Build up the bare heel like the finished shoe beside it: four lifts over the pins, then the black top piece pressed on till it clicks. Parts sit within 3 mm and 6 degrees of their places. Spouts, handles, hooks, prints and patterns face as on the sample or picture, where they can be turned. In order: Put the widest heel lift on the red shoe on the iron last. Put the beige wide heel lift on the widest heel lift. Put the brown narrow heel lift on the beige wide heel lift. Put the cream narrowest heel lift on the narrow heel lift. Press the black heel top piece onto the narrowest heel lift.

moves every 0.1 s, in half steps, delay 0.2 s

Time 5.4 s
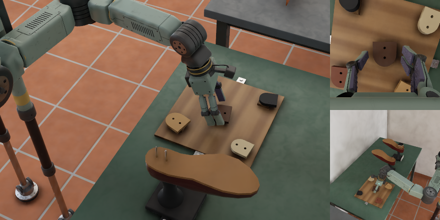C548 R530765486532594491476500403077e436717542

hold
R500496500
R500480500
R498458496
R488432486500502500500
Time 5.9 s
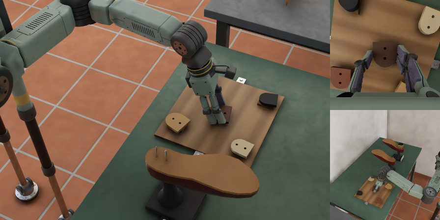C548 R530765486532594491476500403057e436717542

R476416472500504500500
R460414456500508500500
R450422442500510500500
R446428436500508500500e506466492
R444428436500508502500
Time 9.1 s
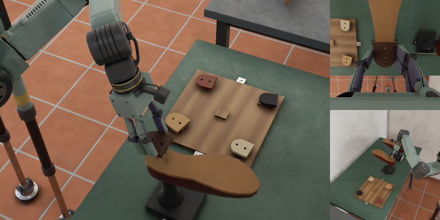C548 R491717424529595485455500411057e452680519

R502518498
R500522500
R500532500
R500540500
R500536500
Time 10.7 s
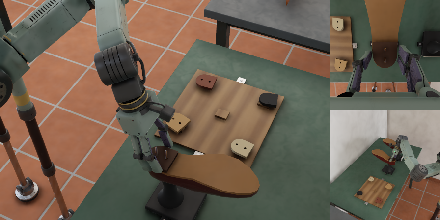C548 R492729423529594484455499411064e454685520

R502424510
R504426532502504500500e484486510
R508446562502508500500
R513472590500510502500
R515496600500510502500
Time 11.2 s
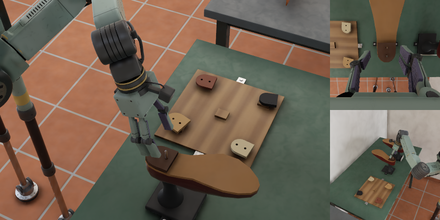C548 R493715426529594484454500411070e452681520

R515520600502512500500
R515540596502512500500
R513556588502512502500
R511568578502512502500
R511576568502512500500
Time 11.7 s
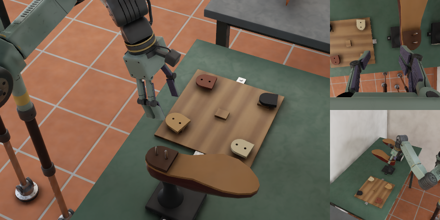C548 R496714448527594482446500416070e440692535

R508582562502510500500
R508584560500510500500
R508586560500510500500
R508586556502508500500
R506580546502506500500
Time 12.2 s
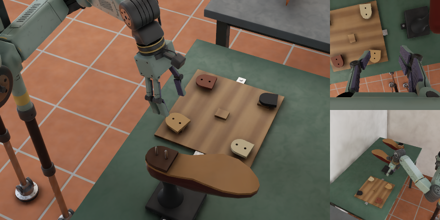C548 R499736468524595480437500423070e430709546

R504570538502506500500
R502552524
R502530512
R500514504
hold
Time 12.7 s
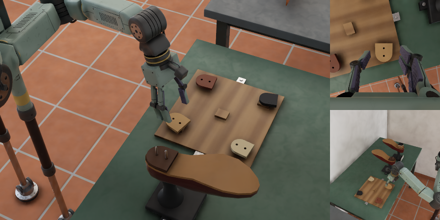C548 R500755480523595479432500427070e421722550

hold
hold
R500510500
R500520500
R502528500500498502500
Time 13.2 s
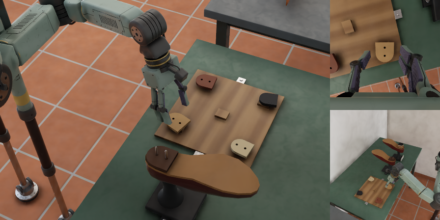C548 R500757480523595479432500427070e420723550

R502528500
R500526500
R498520500500500498474
R500510500
R502504498
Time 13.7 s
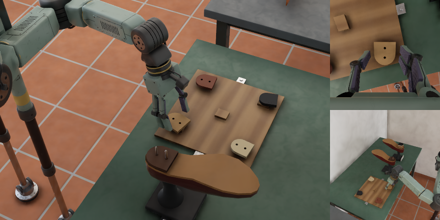C548 R501763480522595479433500426070e420726550

hold
hold
hold
R500482500
R500460498
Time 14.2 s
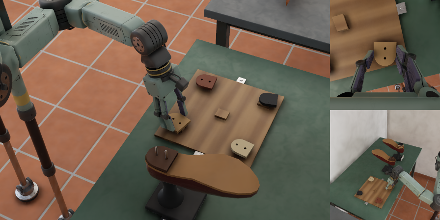C548 R501765480523595479433500426053e419727550

R498432488500498500500
R496414476500494502500
R494410458500492502500
R494412444500490500500
R492412434500488500500
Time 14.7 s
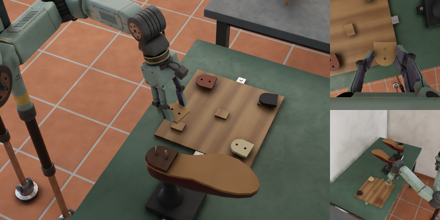C548 R500752477523595480434500425053e423720549

R492414434500488500500e550442470
R491414432500488500500e550436464
R489418430500486500500
R489428424500486500500
R487440416498488500500
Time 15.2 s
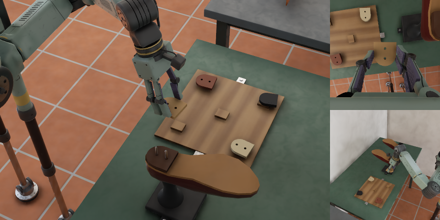C548 R498727459525595483443500418053e435703542

R487456406498490500500
R487472400500492500500
R485492400500494500500
R487506410500494498500
R490514434
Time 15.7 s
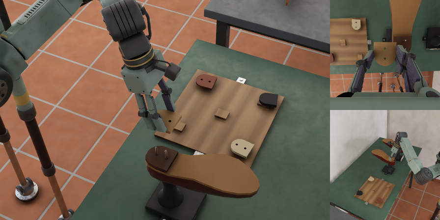C548 R494714435527595486452500412053e448686527

R494518456498498500500
R498514482
R500506496
hold
hold
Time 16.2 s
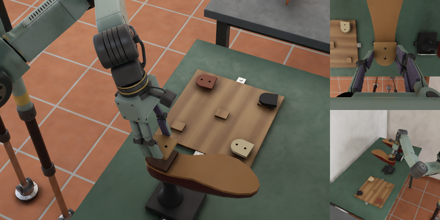C548 R493718423528595486454500411053e455681516

R500506500
R498514500
R498518500
R500518500
R500524500
R500530500
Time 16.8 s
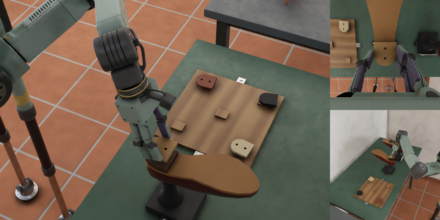C548 R492720423528595486454500411053e455683517

R500528500
R500522500
R498512500
hold
R500504500
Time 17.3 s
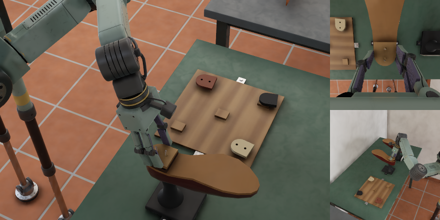C548 R492726423528595486454500411053e455685518

hold
R500500500
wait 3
R500500500500500500510
R500500500500500500507
hold
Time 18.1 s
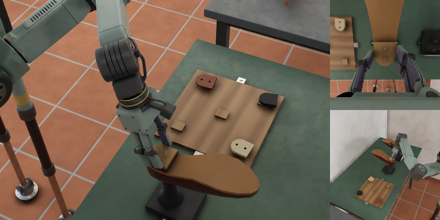C548 R492726423528595486454500411053e455685518

hold
R500500500500500500506
R500486500
R500466500500498500500
R504442514
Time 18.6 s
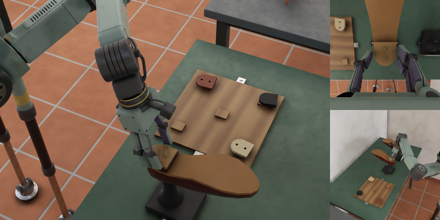C548 R492726423528595486454500411061e455685518

R510426530
R520440560500498500500
R527468586
R533498604500496500500
R533512606500496498500
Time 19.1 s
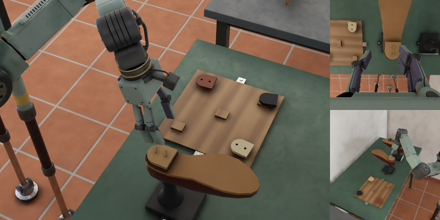C548 R495712431528595486456500410066e451681520

R533524604
R531532600500498500500
R531542600500496500500
R529550598
R529554596
